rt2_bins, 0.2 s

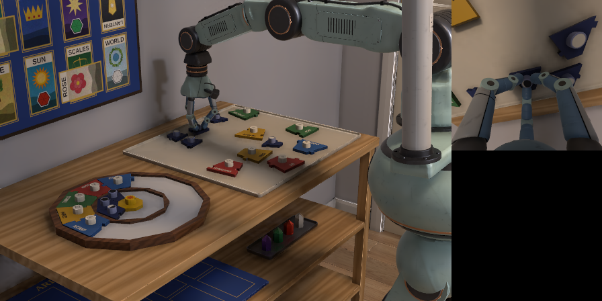R 696 -57 29, 0 0 -100, 72 70 0, 15, tips 0 -15 146, 13 8 145, -14 8 146. Base. Camera -548 1357 707, 58 -72 -37, -78 -62 -1

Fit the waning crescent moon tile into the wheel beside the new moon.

0 128 129 135 128 128 130 255 128 128 128 128 128 128 128 128 129 128 128 128
